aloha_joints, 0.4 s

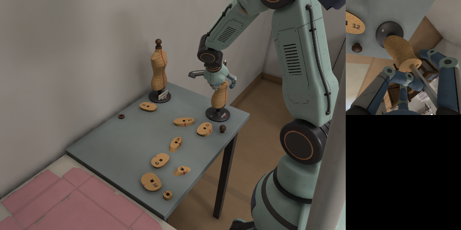R joints 27 12 123 -46 35 108, 324 -301 976, -5 -50 -86, -9 -86 51, 65, tips 0 28 102, 41 23 147, -40 23 147. Torso joints 261. Base. Camera 37 634 1576, 37 -70 -61, -88 -48 1
[0.464, 0.216, 2.138, -0.806, 0.613, 1.881, 0.46, 0.000, 0.028, 0.102, 0.041, 0.023, 0.147, -0.040, 0.023, 0.147, 0.261, 0.000, 0.000, 0.000]

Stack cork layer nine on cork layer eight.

[0.333, 0.188, 2.165, -0.798, 0.690, 1.995, 0.46, 0.000, 0.028, 0.102, 0.040, 0.023, 0.148, -0.040, 0.023, 0.147, 0.261, 0.000, 0.000, 0.000]
